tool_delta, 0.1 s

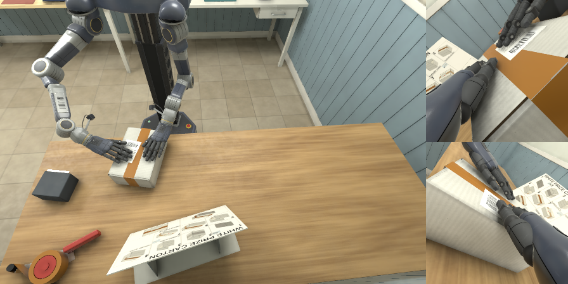R -434 883 487, 31 95 -9, 91 -32 -27, 29, tips 55 104 74, 27 142 100, 4 154 102, -17 143 101, -40 123 85. L -245 889 525, -10 94 -34, 37 35 86, 29, tips 55 -104 74, 27 -143 97, 4 -153 102, -17 -145 98, -40 -124 84. Base. Camera 1745, 3 84 54, 100 -3 0

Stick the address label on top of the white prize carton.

R500496511500500500499t500500500i500502497m500500500r500503497l500500500 L501503505497500501485t500500500i500503504m502506506r500500501l500500500 B500500500
